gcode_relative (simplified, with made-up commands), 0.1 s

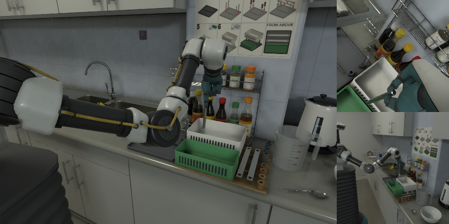R 551 -474 1091, -11 0 -99, 99 12 -11, 1, tips 16 35 124, 17 56 126, 7 45 63, -10 43 56, -22 41 51. Base. Camera -233 -574 1376, 88 29 -38, 31 -95 -1

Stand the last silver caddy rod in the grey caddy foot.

G91 G1 X8.1 Y24.4 Z-7.6 A0.0 B-1.4 C5.3 S0.0
